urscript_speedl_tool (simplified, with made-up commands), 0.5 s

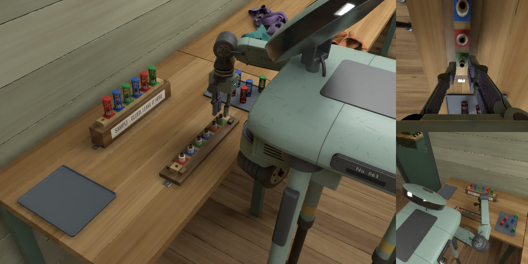R 91 797 1096, 0 100 0, -84 0 54, 23. Base. Camera 882, 1 63 77, 100 -1 0

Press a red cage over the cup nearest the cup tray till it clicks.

speedl(in_tool([-0.136, 0.007, -0.060, -0.01, 0.00, -0.50]), a=5)
rq_move(166)
set_base([0.000, 0.000, 0.000])
